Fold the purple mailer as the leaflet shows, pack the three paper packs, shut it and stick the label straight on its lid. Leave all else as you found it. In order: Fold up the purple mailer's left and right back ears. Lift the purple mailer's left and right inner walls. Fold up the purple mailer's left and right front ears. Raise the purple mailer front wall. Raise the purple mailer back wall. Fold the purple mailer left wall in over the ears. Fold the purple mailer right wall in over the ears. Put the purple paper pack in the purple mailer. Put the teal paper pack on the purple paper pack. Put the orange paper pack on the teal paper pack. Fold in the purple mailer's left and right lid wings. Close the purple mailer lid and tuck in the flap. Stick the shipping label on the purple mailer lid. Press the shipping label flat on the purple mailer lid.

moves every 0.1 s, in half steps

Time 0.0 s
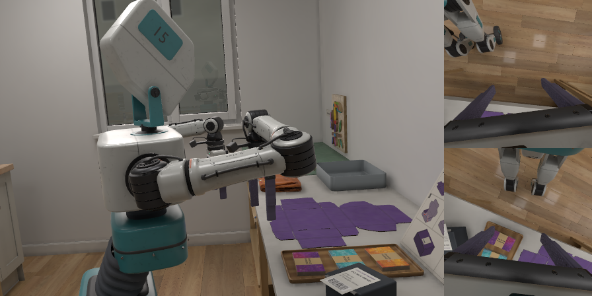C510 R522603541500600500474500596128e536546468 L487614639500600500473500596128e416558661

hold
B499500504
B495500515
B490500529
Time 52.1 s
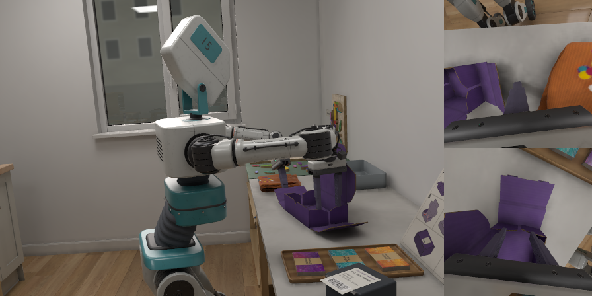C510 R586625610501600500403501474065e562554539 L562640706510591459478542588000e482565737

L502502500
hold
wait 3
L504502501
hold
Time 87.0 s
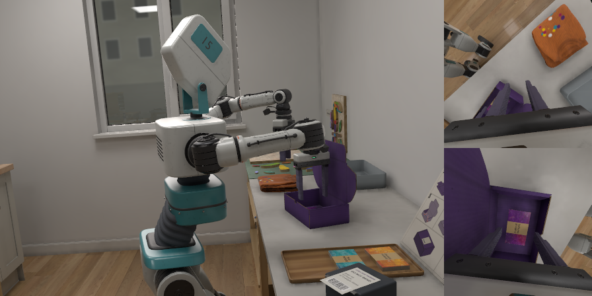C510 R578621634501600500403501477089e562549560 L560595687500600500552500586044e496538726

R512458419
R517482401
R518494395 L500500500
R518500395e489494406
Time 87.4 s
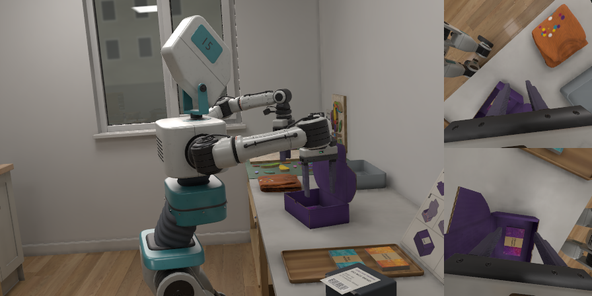C510 R581615614501600501403501476089e562547541 L560595687500600500552500585044e496538726

R516500395500500500503
R516498395500502500500
R518498395498506501505
R516498395498508501500
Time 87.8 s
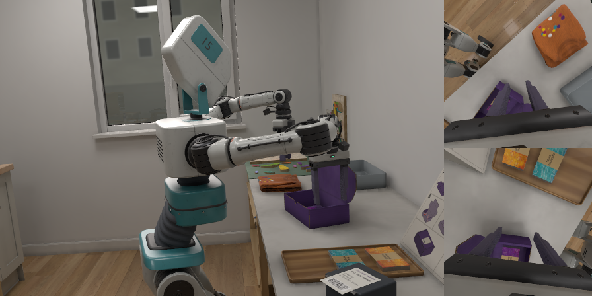C510 R585615591501600501402501478089e557547520 L560595687500600500552500585044e496538726

R512500396498510501506
R504500394498512500500e456502423
R496500394500512500503
R492500395500510500500
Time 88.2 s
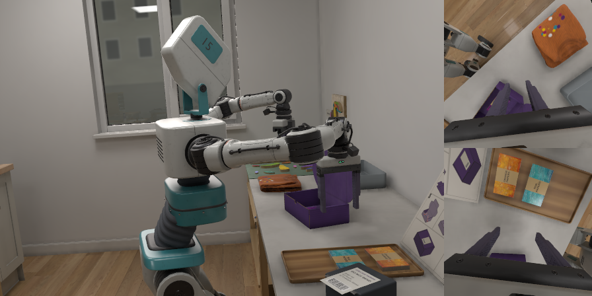C510 R586614570501600500401501486099e546549502 L560595687500600500552500585044e496538726

R490502394498510500500
R489502396498512501500
R489500396500512502500
R490500394500512500500
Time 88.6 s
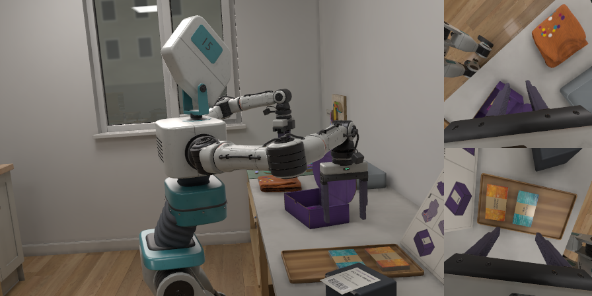C510 R583615544501600501400501495098e533553488 L560595687500600500552500585044e496538726

R488502400498510500500
R492502440498506501500
R499500481
hold
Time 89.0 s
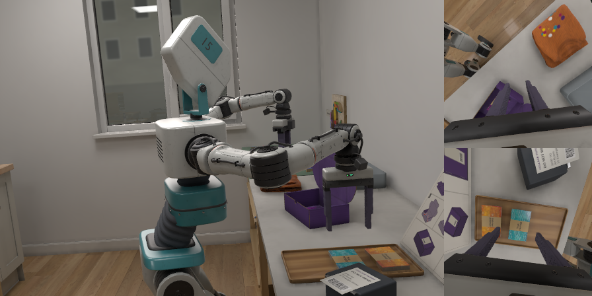C510 R582615530500600500400500500098e524555482 L560595687500600500552500586044e496538726

hold
R498530501500500500494
R495562505500500500491
R493574504e496506499
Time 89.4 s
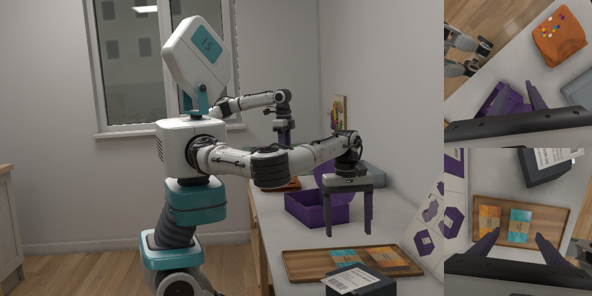C510 R581621531500600500400500500098e524557482 L560595687500600500552500585044e496538726

R493572504500498500500
R497572503
R498570501
R500548500
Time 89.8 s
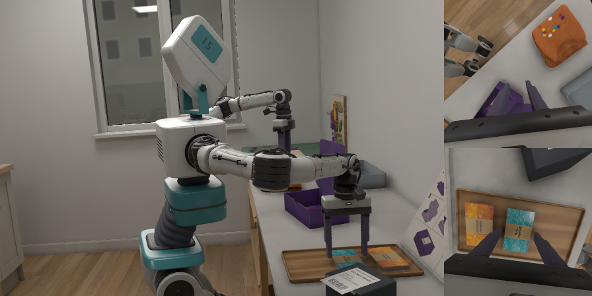C510 R580637532500600500400500499089e525558482 L560595687500600500552500585044e496538726

R500526500
R500510500
hold
R500500500
R500500500500500500482
hold
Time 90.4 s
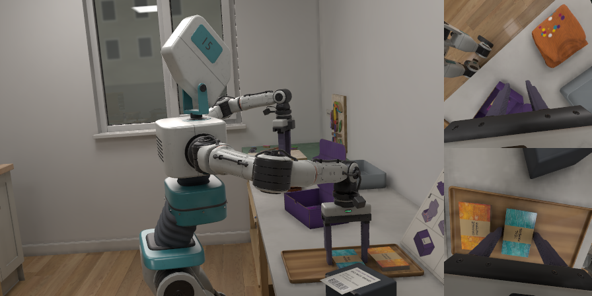C510 R580641532500600500400500499089e525559482 L560595687500600500552500585044e496538726

hold
hold
hold
hold
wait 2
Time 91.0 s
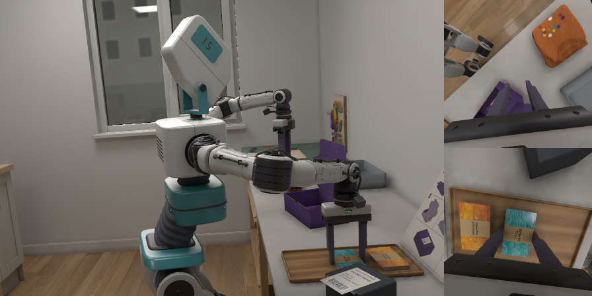C510 R580641532500600500400500499076e525559482 L560595687500600500552500585044e496538726

R500486500
R500468502
R499438512
R499416529
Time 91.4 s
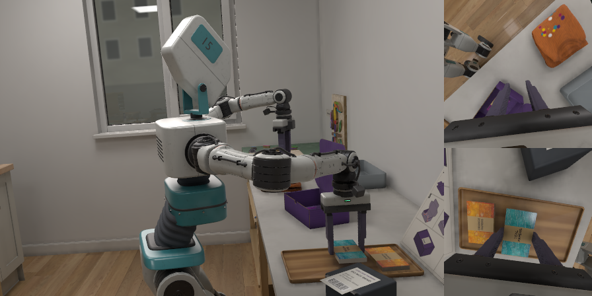C510 R580634533500600500400500499076e525558482 L560595687500600500552500585044e496538726

R498426557500496500500
R497448584500494500500e549474535
R498466598500492500500
R499474601500490500500
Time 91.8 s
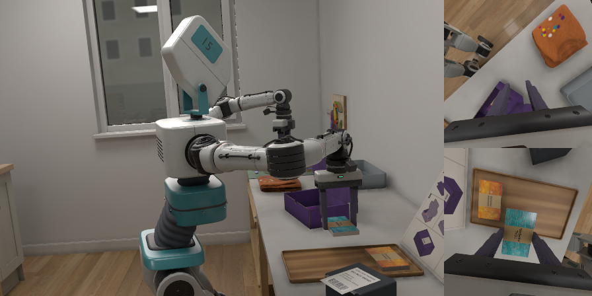C510 R580620552501600500400501494076e534553489 L560595687500600500552500585044e496538726

R499480603500490500500
R500482605502492500500
R498484605502492500500e556482572
R498488605502490500500e551478577
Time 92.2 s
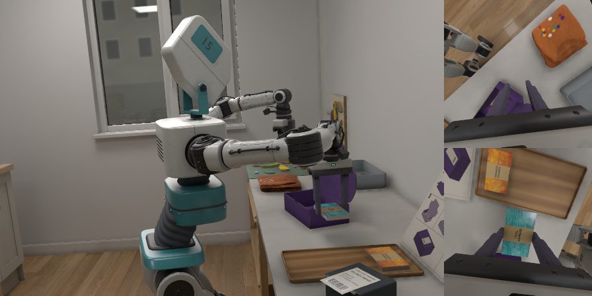C510 R580616575500600500401500487076e548549504 L560595687500600500552500585044e496538726

R498492605500490498500
R496496604500492498500
R496498606502492500500
R496500606502490500500
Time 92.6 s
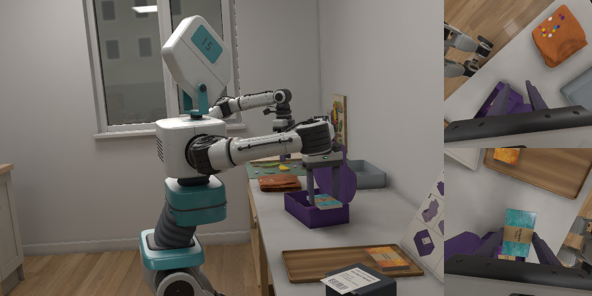C510 R579616598500600499402500480076e558547523 L560595687500600500552500585044e496538726

R496500604502492499500e524492593
R496500604502494499500e517492595
R496500606e512498600
R496506604e505504600
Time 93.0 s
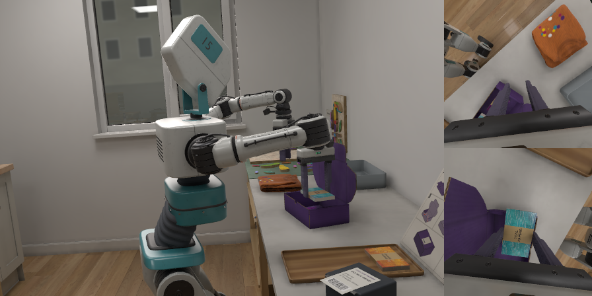C510 R578616621500600500403500477076e562546545 L560595687500600500552500585044e496538726

R497526594
R499552578
R502578550
R504590524
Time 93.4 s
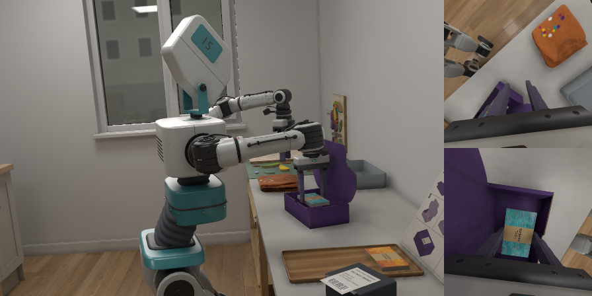C510 R577626636500600500403500477076e562552562 L560595687500600500552500585044e496538726

R504570507
R501540502e500514502
R500518498
R500508498
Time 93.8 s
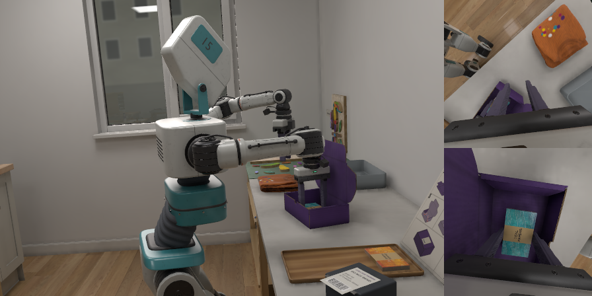C510 R578637637501600501403501477076e562557564 L560595687500600500552500585044e496538726

hold
hold
R500500500
hold
R500500500500500500512
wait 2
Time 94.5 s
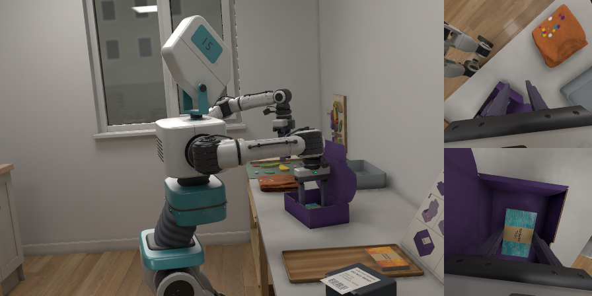C510 R578638637500600501403501477081e562558564 L560595687500600500552500585044e496538726

hold
hold
hold
R500492500
R500456500
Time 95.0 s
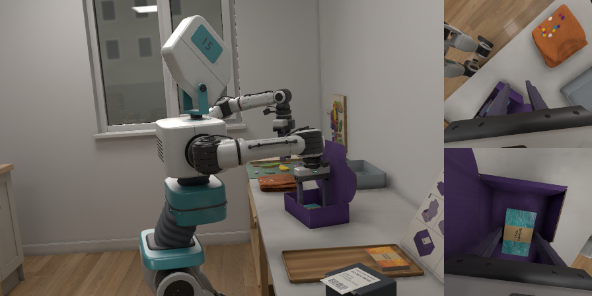C510 R578636637500600500403500477088e562557564 L560595687500600500552500585044e496538726

R499418496
R498402483
R501410463e501452465
R509442432e502464435
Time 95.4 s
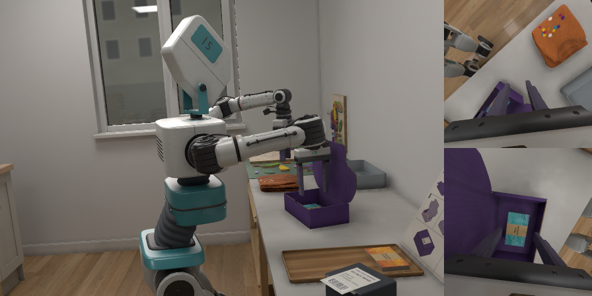C510 R578616631501600501403501477088e562548559 L560595687500600500552500585044e496538726

R513476406e502484410
R517496393e498496402
R519498393
R519498393
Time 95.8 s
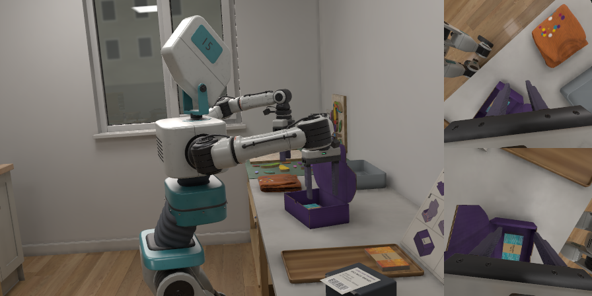C510 R582615608501600501403501477088e561546537 L560595687500600500552500585044e496538726

R519498393498500501503
R519498393
R519498393498504500505e469500418
R523500394498506500500e466500423
